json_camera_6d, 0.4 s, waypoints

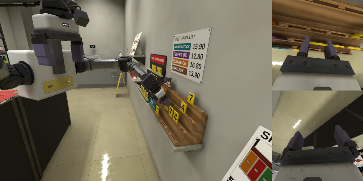R -206 -89 364, -2 95 31, -38 28 -88, 94. L 188 68 800, 64 68 35, 17 31 -93, 45. Base. Camera 454, 2 -95 -31
{"right": {"position": [-0.206, -0.089, 0.364], "rotation": [0.926, 0.134, -0.353, -0.377, 0.284, -0.882], "gripper": 0.094}, "left": {"position": [0.188, 0.068, 0.800], "rotation": [0.746, -0.660, -0.085, 0.171, 0.314, -0.934], "gripper": 0.045}, "base": [0.000, 0.000, 0.000]}

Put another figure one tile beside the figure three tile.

{"right": {"position": [-0.206, -0.089, 0.364], "rotation": [0.926, 0.133, -0.352, -0.376, 0.286, -0.881], "gripper": 0.094}, "left": {"position": [0.147, 0.038, 0.816], "rotation": [0.749, -0.658, -0.084, 0.167, 0.309, -0.936], "gripper": 0.035}, "base": [0.000, -0.001, 0.000]}
